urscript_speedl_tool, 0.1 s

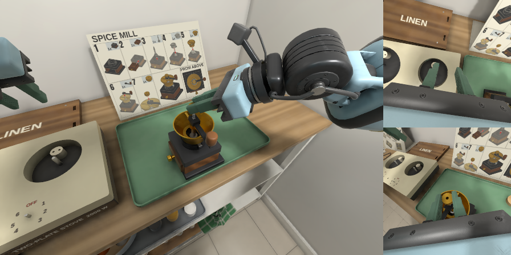R 9 213 276, -76 57 32, 39 -1 92, 22. L -328 181 252, -22 86 45, 90 0 44, 37. Base. Head -2 46. Camera 419, 0 72 69, 100 0 0

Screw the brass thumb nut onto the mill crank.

speedl(in_tool([-0.039, 0.009, 0.031, 0.00, 0.00, 0.00]), a=5) # right
rq_move(255) # right
speedl(in_tool([0.000, 0.000, 0.000, 0.00, 0.00, 0.00]), a=5) # left
rq_move(169) # left
set_base([0.000, 0.000, 0.00])
set_head([0.00, 0.00])
